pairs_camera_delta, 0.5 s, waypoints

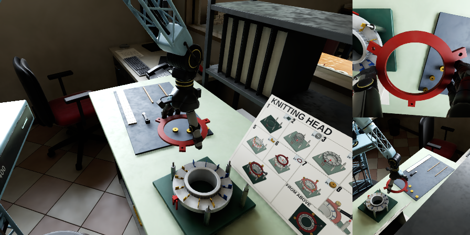R 29 44 818, 2 83 55, -48 -48 73, 152, tips 0 -96 174, 30 106 168, 0 110 165, -30 105 169. Base. Camera 632, 0 -82 -57

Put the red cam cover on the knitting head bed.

position x=+37 y=+56 z=-115 rotation rx=+0.0 ry=-1.8 rz=-0.7 thumb thumb_x=+0 thumb_y=+25 thumb_z=+9 index index_x=+0 index_y=-18 index_z=+9 middle middle_x=+0 middle_y=-10 middle_z=+6 ring ring_x=+0 ring_y=-17 ring_z=+8 | base forward=+0 left=+0 turn_left=+0.0
